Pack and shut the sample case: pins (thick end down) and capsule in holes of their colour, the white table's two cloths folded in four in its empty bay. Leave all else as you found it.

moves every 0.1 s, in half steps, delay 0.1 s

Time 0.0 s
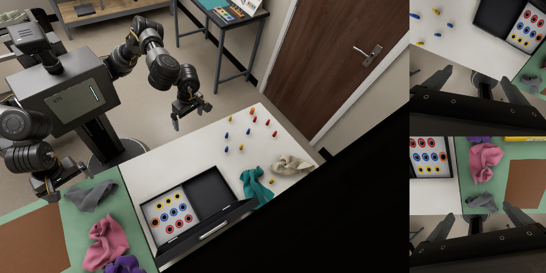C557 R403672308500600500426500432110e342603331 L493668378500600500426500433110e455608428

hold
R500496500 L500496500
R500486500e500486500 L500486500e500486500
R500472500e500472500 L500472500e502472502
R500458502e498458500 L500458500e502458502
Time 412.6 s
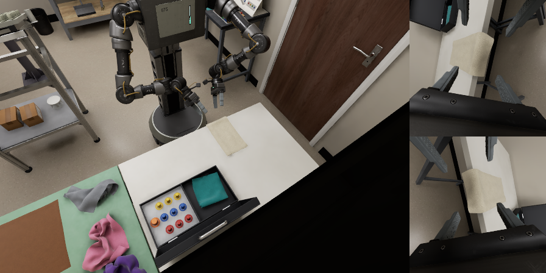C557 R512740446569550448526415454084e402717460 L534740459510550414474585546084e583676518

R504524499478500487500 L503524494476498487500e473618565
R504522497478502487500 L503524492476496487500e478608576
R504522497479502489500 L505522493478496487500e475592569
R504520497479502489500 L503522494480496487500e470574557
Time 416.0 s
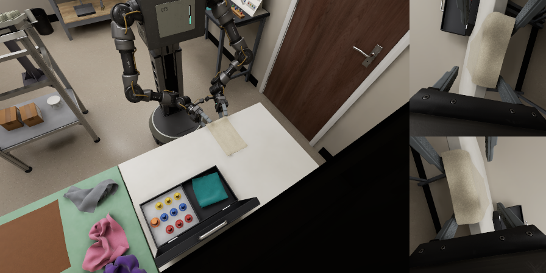C557 R521747431573516434508402485084e410720465 L543747443520517404491598515084e573709543

R495494507 L495494509
R495494509 L495494507
R495494509 L495494507
R495494509 L495494507
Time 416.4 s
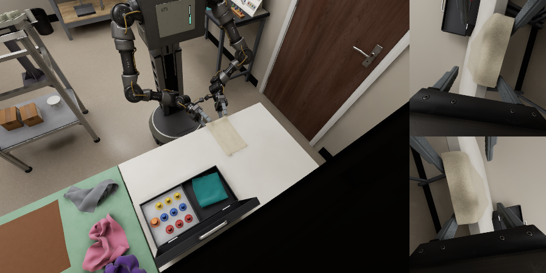C557 R520746432573516434508402485084e409720466 L542746445520517404491598515084e573709544

R495494507 L495494509
R497492508 L495492507
R497492508 L497490508
R495490507 L497490508
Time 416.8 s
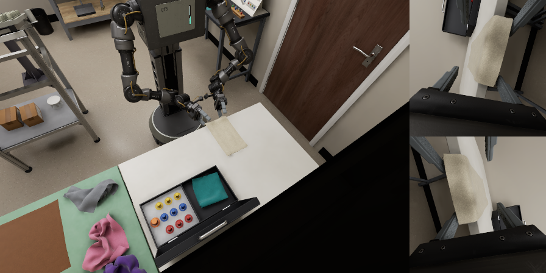C557 R519745434574517434508402485084e409720466 L541745447520517404491598515084e574709545

R495490507 L495490507
R497490506 L495490505
R497490506 L495488505
R497490506 L497490506
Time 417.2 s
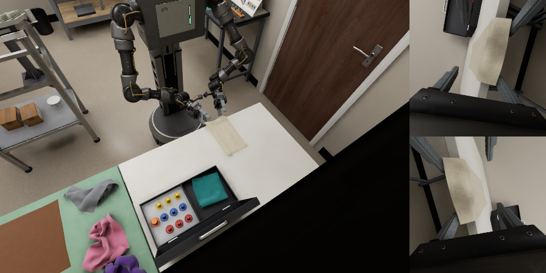C557 R518743435574516434508402485084e408720466 L540743448520517404491598515084e574709545

R497494504
hold
hold
hold
R500500500500500500494 L500500500500500500494
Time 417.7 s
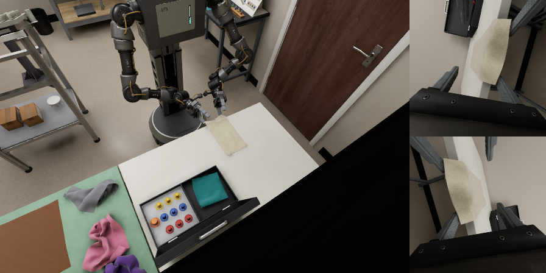C557 R518742436574516434508402485084e407721466 L540742448520517404491598515084e574709546

hold
hold
hold
R500498500500500500493 L498498500500500500493
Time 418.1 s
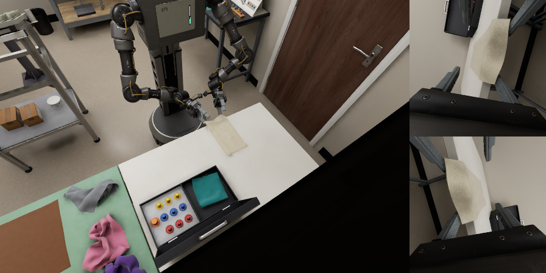C557 R518742436574516434508402485078e407721466 L540742449520517404491598515078e574709546

L498498502
R498500500500500500493 L497498504500500500493
R498500502 L497500506
R497500504500500500493 L497500506500500500493
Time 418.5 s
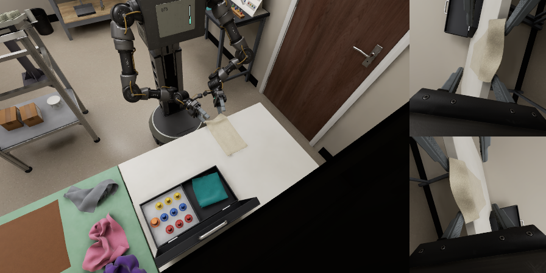C557 R517742436574517434508402485058e407721466 L539742449520517404491598515058e574709546

R497500506 L497500506
R497500506500500500493 L497500506500500500493
R497500504 L497500506
R497500504500500500494 L497500506500500500494e497508510
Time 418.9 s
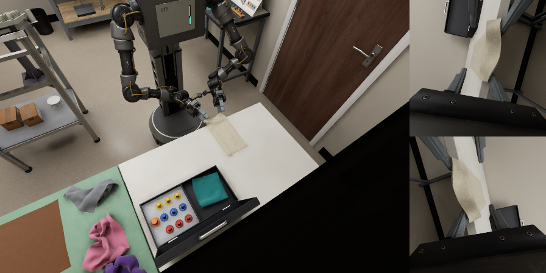C557 R517742437574516434508402485050e407721467 L539742450520517404491598515050e574710546

R497500504 L497500506e494512515
R497498504 L497500506
hold
hold
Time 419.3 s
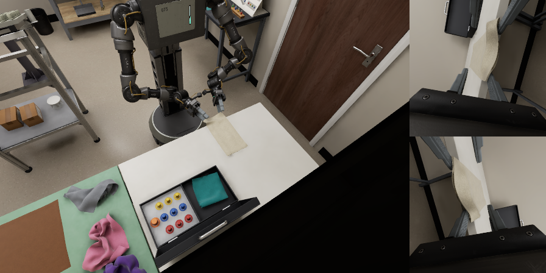C557 R517742437574517434508402485044e406721467 L538742451520517404491598515044e573711549

hold
R500502502500500500496 L500502500500500500493
R499504504500500500492 L500504500500500500486
R497504506 L498506502
R497504504500500500490 L498506502500500500483
R497504504 L498506502
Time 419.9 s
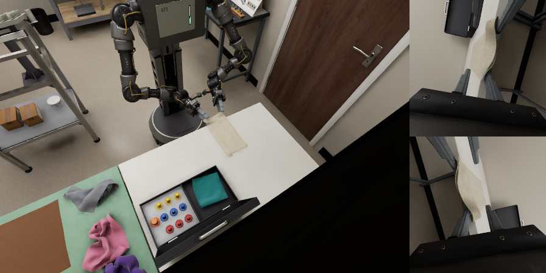C557 R516742438574517434508402485031e406721468 L538743451520517404491598515024e573712549

R497504504500500500496 L500506502500500500493
R497504506 L500506502
R497504504 L500504502500500500494
R499504504e503498496 L498504502
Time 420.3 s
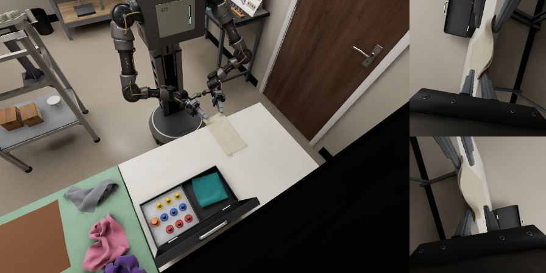C557 R516743439574517434509402485027e406722468 L538744452520517404491598515011e573712549

R499502504 L498504500500500500496
L498506500
R497500504 L500504500500500500495
L500504502
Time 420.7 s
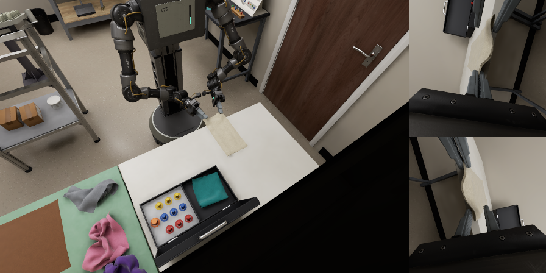C557 R516744439574517434508402485027e406722468 L538745452520517404491598515003e572712549

L500502502
hold
hold
hold
R500500498
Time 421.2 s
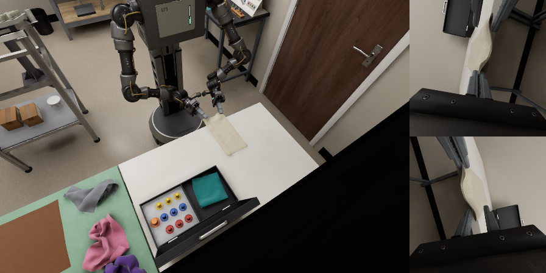C557 R515744440574517434508402485027e406722468 L538746452520517404491598515003e572713549

R501500494
R503500492
R503502492
R503502492
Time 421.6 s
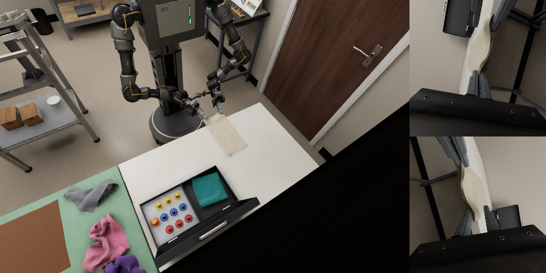C557 R516744438574517434508402485027e406721467 L538746452520517404491598515003e572713549

R503502492
hold
hold
hold
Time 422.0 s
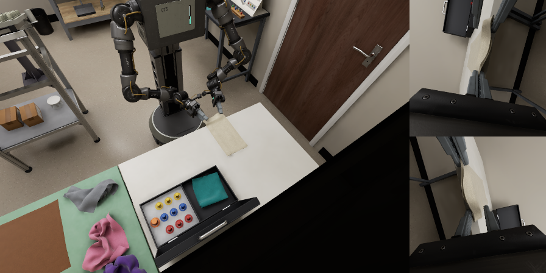C557 R516744437573517434508402485027e407721467 L538746452520517404491598515003e572713549

R500498502
hold
R497500504
R497500504
R497498504
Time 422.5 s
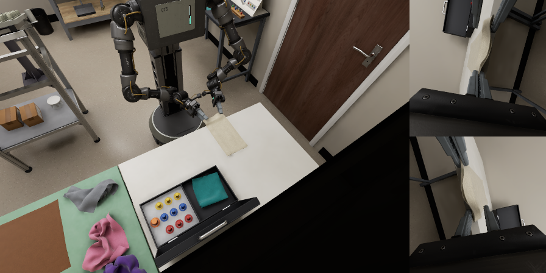C557 R516744438574517434508402485027e406721467 L538746452520517404491598515003e572713549

R497498504
R497500504
R497500504
R497498504
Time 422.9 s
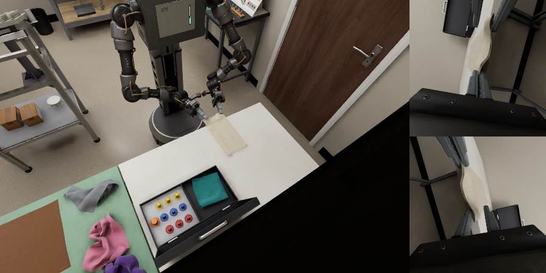C557 R516744439574517434508402484027e406721468 L538746452520517404491598515003e572713549

R497498504
hold
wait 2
R500500500498500500494
R500502500498500500488
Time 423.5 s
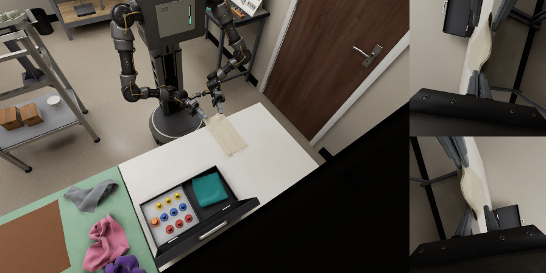C557 R515744439574517434508402485027e406722468 L538746452520517404491598515003e572713549

R500504500
R500506500502500500482
hold
R500504502500500500479
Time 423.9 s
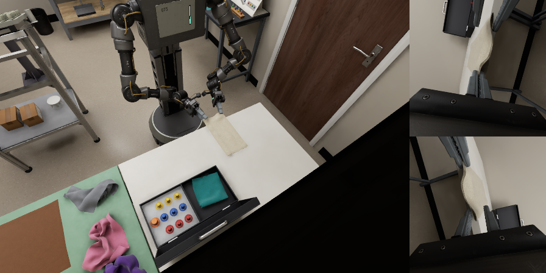C557 R515745439574517434508402485027e406722468 L538746452520517404491598515003e572713549

hold
R500504502500500500479
hold
hold
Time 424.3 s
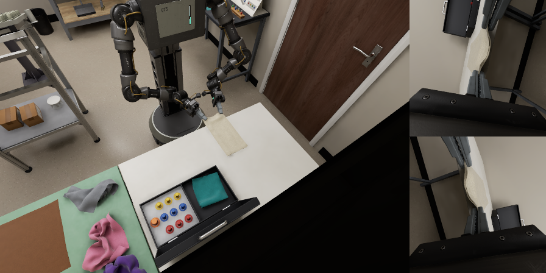C557 R515745439574516434508402485002e406722469 L538746452520517404491598515003e572713549

R500500500
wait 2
Re506494487
R500500502e514482468
Re524474455
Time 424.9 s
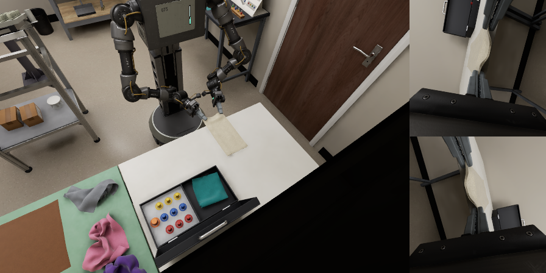C557 R515745439574516434508402485002e407721466 L538746452520517404491598515003e572713549

Re530470454
Re532468456
Re536468458 L500500500
Re539468463
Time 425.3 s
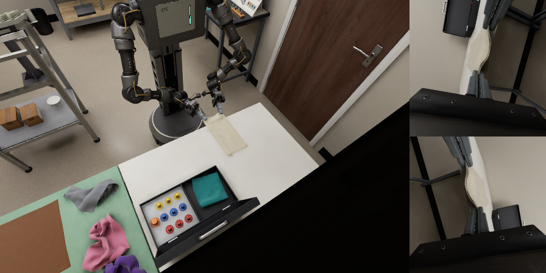C557 R515745439574516434508402485002e414714457 L538745452520517404491598515003e572713549

R500498498e535470468 L500498500
R503490494502500502500e517478478 L500490498
R503482492504500503500e500486484 L503480494504500503500
R505470491506500503500 L505468491506500503500
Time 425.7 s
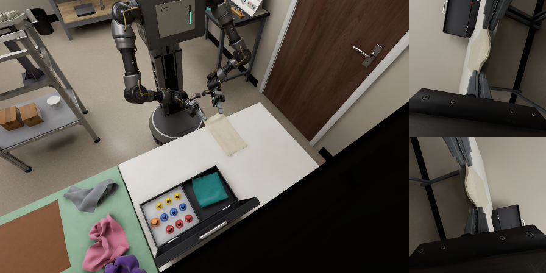C557 R516744439574517434509402484002e418710452 L538745452520517404491598516003e573712549

R508460487507500505500 L508460489507500505500
R510456485509500505500 L510458487509500505500
R510456483509500505500 L510458485509500505500
R511458481509500505500 L510458483509500505500
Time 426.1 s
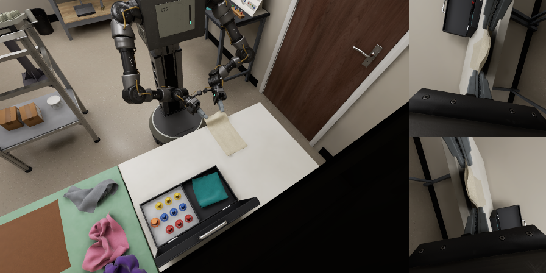C557 R517737436573523435512403479002e417705447 L539737449520523405488597521003e578707547

R511458479511500508500 L511458479511500506500
R513458478511500508500e499454460 L511458477513500508500e533458476
R515458476513498508500e498450457 L513458476513500508500e536450475
R516458474513500508500e492446457 L516458474513500508500
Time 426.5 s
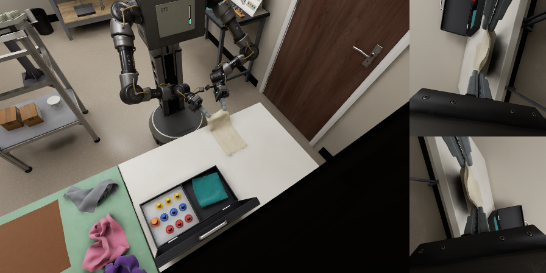C557 R519728432571531437516405472002e417697439 L542728445519531407483594528003e584699543

R516460474515500508500 L516458472515500508500
R516458474515500508500 L516456472515500510500
R516456474517498508500 L516458474515502510500
R513456476515498508500 L513458476515502508500
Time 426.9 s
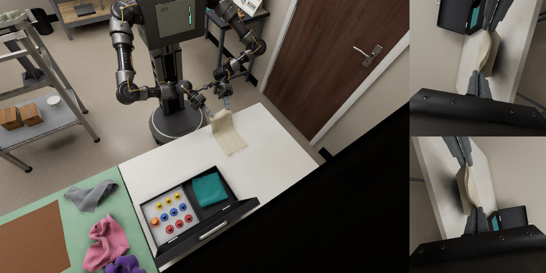C557 R524719426569542441522410462002e414689433 L545719438516542411477590538003e591689540

R511460477515498510500 L513460478515502508500
R513462482515498510500 L509462481517500508500e501480476
R510462485517500510500 L508464485517500510500e495474461
R508462487517500510500 L510462489517500508500e493464449
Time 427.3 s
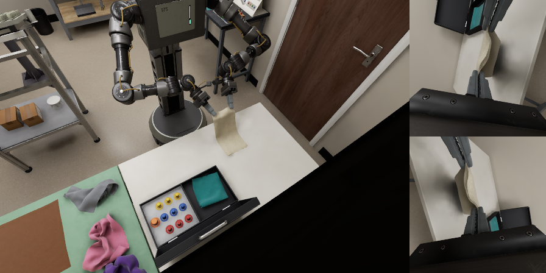C557 R526711422567550446526415454002e415694437 L547711435514550414473585545003e593683536

R504462488517500512500e580512523 L509464493519500509500e488460442
R503462492517500512500e587476501 L507462495521500509500
R504454499518500513500e571404455 L503458496521500511500e492434436
R502454500520500513500e545344421 L500456500523500511500e498414443
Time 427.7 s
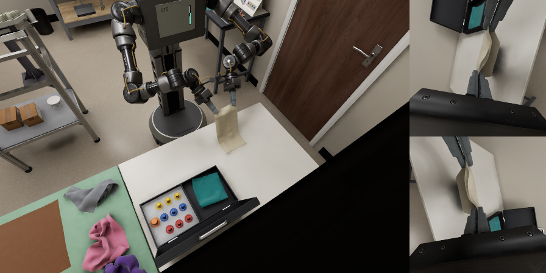C557 R527702421564561453532424444002e430690437 L549702433510562422467576556003e591674525

R496450497520500515500e523320418 L498454502523500511500e502400452
R492452499522500515500e516338444 L499454504523500511500e503400462
R494450501522500515500e513362463 L497450506523500511500e502402470
R495452505522500515500e513384480 L497450508522500513500e497408475
